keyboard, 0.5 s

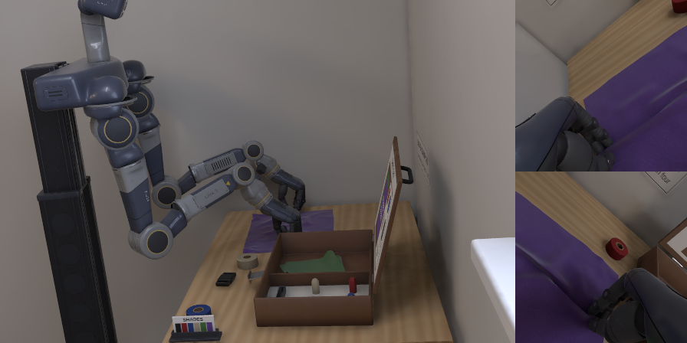R 17 680 1782, 0 100 1, 99 0 -10, 0, tips 15 36 125, 25 50 126, 7 51 126, -10 40 66, -22 40 60. L 48 682 2065, 0 100 0, -100 0 5, 4, tips 15 -29 124, 21 -48 125, 4 -47 125, -12 -48 122, -28 -49 110. Base. Camera 696, -3 25 97, 99 10 0

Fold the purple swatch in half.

R> r2 s1 thumb 2 15 -7 index -2 -7 -4 middle 0 -7 -3 ring 0 0 -5 little 1 0 -4 L> r2 x4 thumb 2 -21 -6 index -1 9 -5 middle 1 6 -3
